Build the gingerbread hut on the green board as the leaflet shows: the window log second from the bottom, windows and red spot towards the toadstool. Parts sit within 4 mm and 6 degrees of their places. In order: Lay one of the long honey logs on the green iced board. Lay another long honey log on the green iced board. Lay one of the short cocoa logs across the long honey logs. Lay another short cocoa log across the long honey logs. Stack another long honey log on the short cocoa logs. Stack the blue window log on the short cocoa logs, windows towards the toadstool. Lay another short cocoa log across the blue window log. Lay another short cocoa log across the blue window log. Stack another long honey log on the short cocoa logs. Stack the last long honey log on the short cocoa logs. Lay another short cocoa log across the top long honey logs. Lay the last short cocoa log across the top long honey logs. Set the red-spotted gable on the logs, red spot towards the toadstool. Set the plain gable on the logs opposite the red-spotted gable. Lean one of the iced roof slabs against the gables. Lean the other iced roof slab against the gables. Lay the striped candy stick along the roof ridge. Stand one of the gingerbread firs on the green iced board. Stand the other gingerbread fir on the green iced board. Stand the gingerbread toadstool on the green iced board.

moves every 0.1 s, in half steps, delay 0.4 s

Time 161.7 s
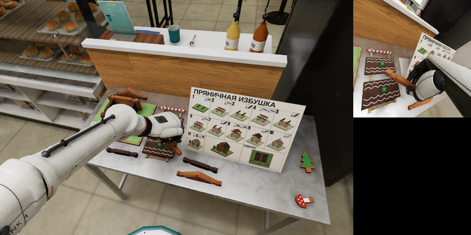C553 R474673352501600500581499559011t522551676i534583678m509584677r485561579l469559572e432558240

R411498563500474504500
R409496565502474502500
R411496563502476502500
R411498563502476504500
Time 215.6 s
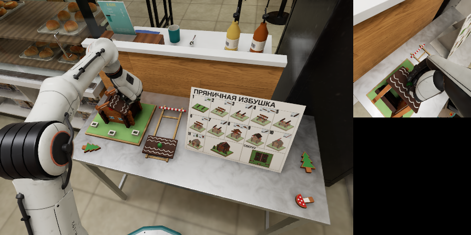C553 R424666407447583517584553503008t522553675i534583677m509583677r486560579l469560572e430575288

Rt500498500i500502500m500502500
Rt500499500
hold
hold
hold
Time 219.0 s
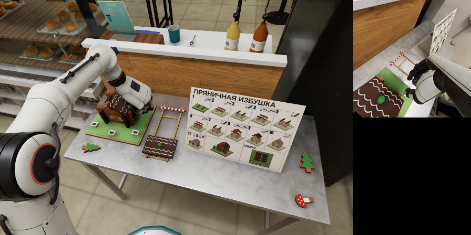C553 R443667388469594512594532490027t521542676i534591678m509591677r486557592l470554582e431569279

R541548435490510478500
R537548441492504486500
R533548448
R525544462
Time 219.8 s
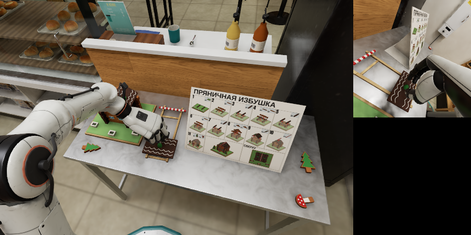C553 R461688362500600501597500477028t521541677i533591678m509591677r486557594l469555584e429568277

R500502498
R500498498
hold
hold
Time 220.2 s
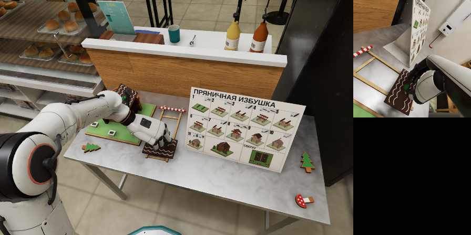C553 R463694360501600501597500477028t521541677i533591678m509591677r486557594l469555584e430569278

R500504498
R500512500
R500520500
R502524500t500503500i500496500m500498501
R502520498t500505500i500495500m500496501
R500512496t500501500i500498499m500501500
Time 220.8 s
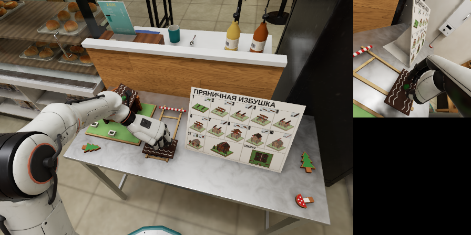C553 R463694360501600501597499476028t521541677i533591678m509591677r486557594l469555584e430569279

R500504498t500506499i500496499m500497499r500500499l501500499
Rt500502500i500499500m500498500r499500500l501500501
Rt500504499i500497500m500496499r500500499l501500500
Rt501510497i499495498m500494498r500500496l500501497
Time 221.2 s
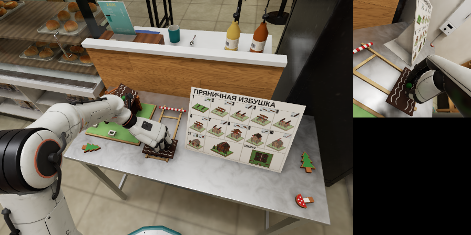C553 R463699360501600501597499476023t521544677i534587679m509589678r486557594l469555584e430570282

Rt502518494i498490497m500491496l501500496
Rr500500496l501501496
Rt501514496r500500496l501501496
Rr500500496
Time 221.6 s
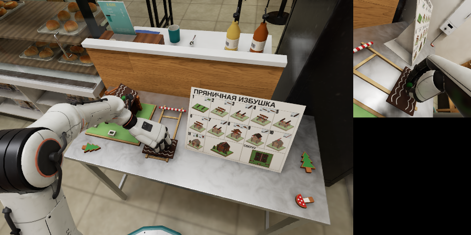C553 R463700360501600501597499476016t521548676i534585678m509586678r486557593l470555584e430571282

Rt501515495r500501496l500501497
Rt501516495i499491497m499492497r500501496l500501497
hold
R500496498t502517495r499501496l500501497
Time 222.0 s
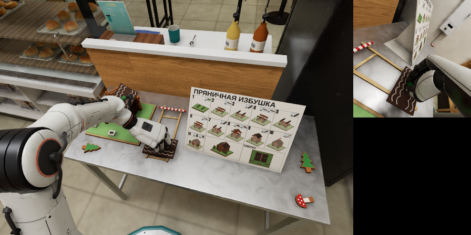C553 R463700360501600501597499476010t522551675i533582677m509583676r486557588l470556579e430571282

R500480498i498491497m500492497
R498460500500496500500t502518494i498490497m500491497r499502498l500501498
R490440504496488498500r500502499l500501499
R482428510492480494500
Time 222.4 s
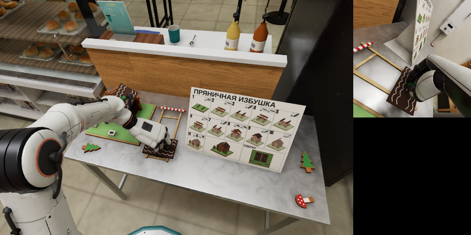C553 R463700360501600501597499476009t521552675i533582677m508583677r486558583l470558575e430571282

R470418520488474492500m500491496r500502499
R460416527486470492500
R452420531486466492500
R448422533486464492500
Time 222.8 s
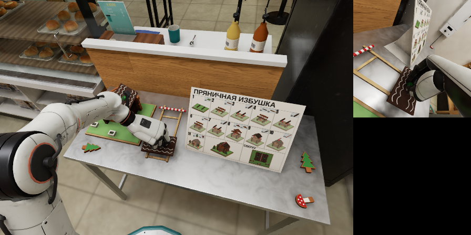C553 R462693361501600500598499480009t522552675i534582678m508583677r486559580l469559573e430568278

R444426535486466494500
R445432537488468494500
R443434541488466492500
R439438541486466492500
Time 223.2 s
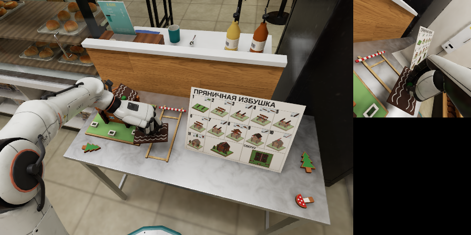C553 R454675366508599491600492503009t522552675i534582678m509583677r486561580l469560572e426566274

R435444545486466494500
R433448549488466494500
R433460551488466494500
R429468553488466494500
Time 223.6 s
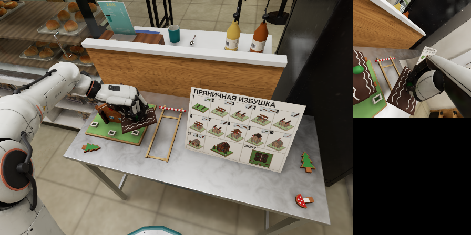C553 R442659374518597484595487529009t522552675i534582678m509583677r486561580l469560572e422567274

R425480557488466494500
R425492559488466494500
R427506561488466494500
R427514561490464494500
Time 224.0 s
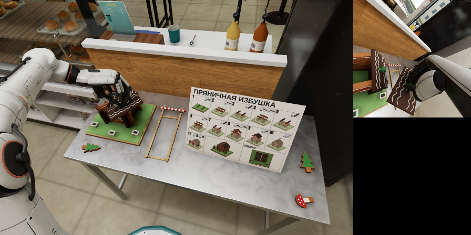C553 R428648384528594480583487554009t522552675i534582678m509583677r486561580l469560572e417570279

R431526559490466494500
R435534557490466494500
R439544553488464494500
R451544545490466496500
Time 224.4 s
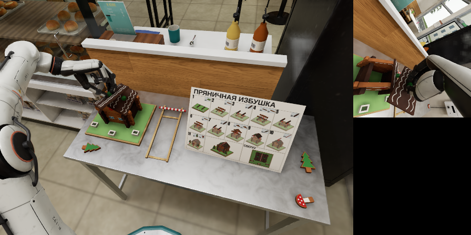C553 R412646398538590478566490574009t522552675i534582678m509583677r486561580l469560572e408579289

R470540532492470496500
R486538520494474498500
R500530508498482500500
R508522500
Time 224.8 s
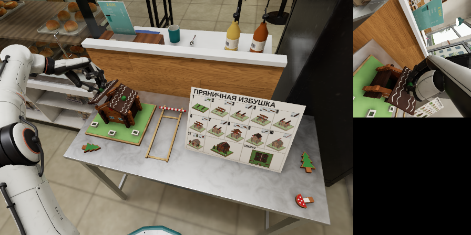C553 R397653410549585480544496590009t522552675i534582678m509583677r486561580l469560572e400591298

R508512496
hold
hold
hold
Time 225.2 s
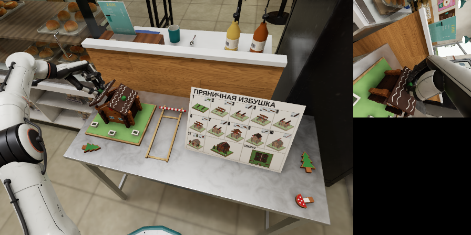C553 R393661415555582484527501596009t522552675i534582678m509583677r486561580l469560572e399594300

hold
Rm499490495
R504498498
hold
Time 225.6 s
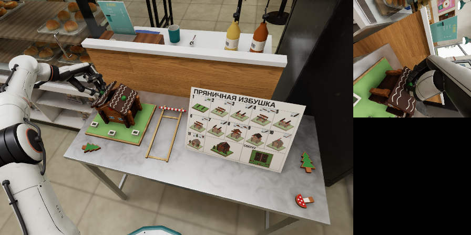C553 R393663415555582485526500596009t522552675i534582678m509583677r486561580l469560572e399593299

R504496498
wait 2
R502498498
R504500498500500496500
R506504496504500492500
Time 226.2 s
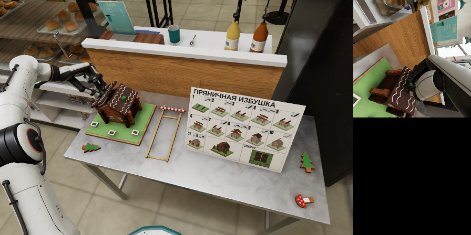C553 R394663415555582485526500596008t522552675i534582678m508582677r486561580l469560572e399593299

R508508494504500492500
R510510494
R510512494
R508510496
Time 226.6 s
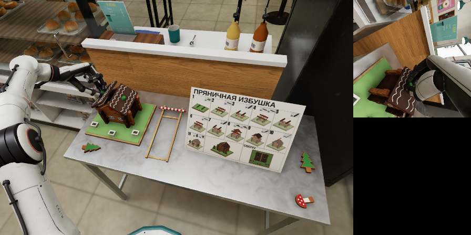C553 R394663415556581485527499596008t522552675i534582678m508582677r486561580l469560572e399593299

R506504498
R502502498
hold
hold
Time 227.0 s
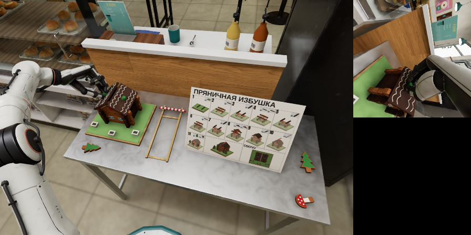C553 R396666415558580486526497596008t522552675i534582678m508582677r486561580l469560572e399592299

hold
Rt501513496i498492497m500493497
R502498498t500504499i499497499m500498499
Rt500499500i500501500m500501500
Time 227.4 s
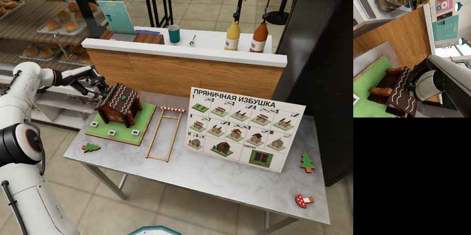C553 R396667415558580486526497596009t521551676i533582678m508582677r486561580l469560572e399592299

Rt500499500i500501500
Rt500499500i500502500m500502500
Rt500498500i500502500m500503500
Rt500497500i500503500m500503500
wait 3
Rm500499500
hold
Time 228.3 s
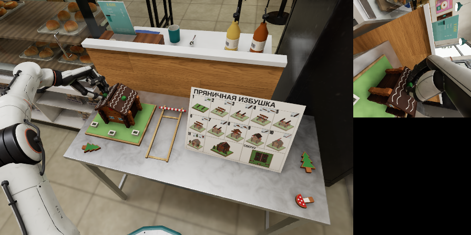C553 R396667415558580486526497596016t521549676i534585678m508586677r486561580l469560572e399593299

hold
R496484500
R486470502
R482462504t500499500i500501500m500501500r500497504l501497503
R484466502t500498501i500502500m501502501r501496505l500498504
R494482500r500498509l500497508
R502498498r500499506l501500505
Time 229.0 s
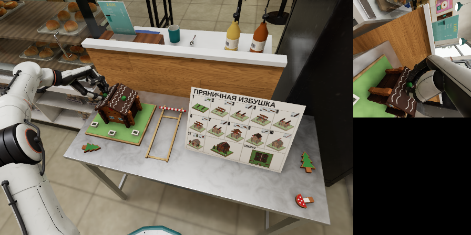C553 R395666415558580486526497596017t521547676i534587678m508586677r486561580l469560572e399593299

R502498498t500499500m500501500l501500503
R496486500r500500503l501500502
R494486500r500500503l500500502
Rr500500503l500500502
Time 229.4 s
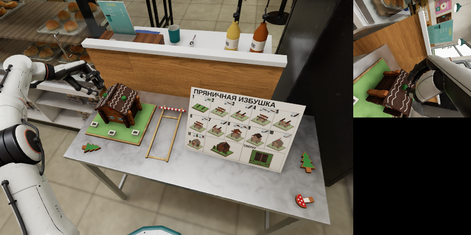C553 R392660416558580487526497596021t521545676i534588678m509587678r486557585l469557577e397594300

Rr500500503l500500502
R504496498
Rl501499502
hold
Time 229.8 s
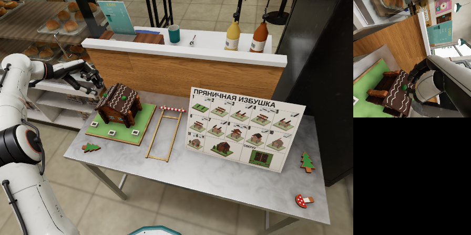C553 R391659416558580486526497596022t521545677i534589678m509588678r486557591l469556582e397595300

Rt500498501i500503501
Rt500486503i499518504m499490492
Rt500465503i498539503m498474466
Rt501455500i494546499m500473442
